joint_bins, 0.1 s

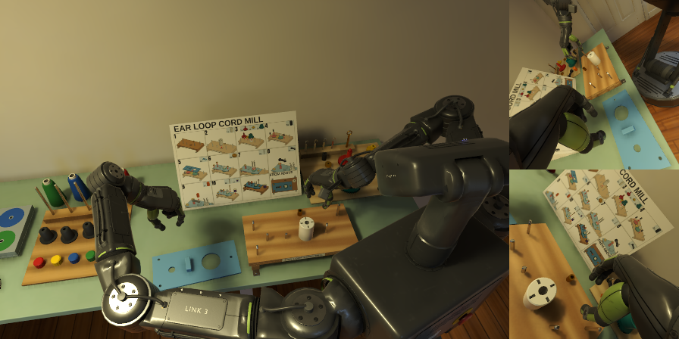R joints 98 40 -109 131 45 -74 93, 416 -95 895, 2 -1 -100, 99 15 1, 44, tips 15 18 124, 24 77 125, 6 77 125, -10 40 66, -22 39 59. L joints 84 55 -72 67 119 -99 -84, 489 338 977, -1 0 -100, 19 98 0, 15, tips 15 -26 124, 15 -68 126, 6 -44 74, -10 -40 66, -21 -39 59. Torso joints 380. Base. Camera -144 405 1770, 63 -32 -71, -48 -88 -3

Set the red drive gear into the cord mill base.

132 141 123 121 130 144 111 98 128 128 128 128 128 128 128 128 128 128 128 128 128 128 128 128 128 128 128 128 128 128 40 128 128 128 128 128 128 128 128 128 128 128 128 128 128 128 128 128 128 128
